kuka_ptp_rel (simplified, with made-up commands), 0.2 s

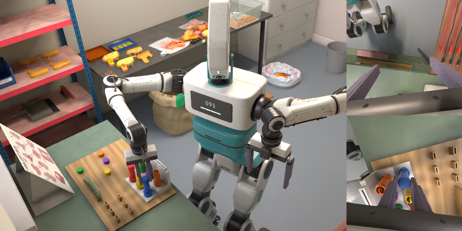R joints 103 38 -106 107 -83 79 15, 441 -152 122, 1 1 -100, 78 -63 0, 30. L joints 9 120 14 128 -53 89 -141, 289 333 285, 0 0 -100, 0 100 0, 128. Torso joints 316. Base. Camera 1161 690 1259, -60 -53 -60, -61 79 -9

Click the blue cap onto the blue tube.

R: PTP_REL {A1 -1.20, A2 -0.03, A3 -0.45, A4 -0.30, A5 -1.09, A6 -1.08, A7 -0.17}
R: GRIP(47.0)
L: PTP_REL {A1 -0.17, A2 0.08, A3 0.08, A4 -0.05, A5 0.01, A6 -0.07, A7 -0.01}
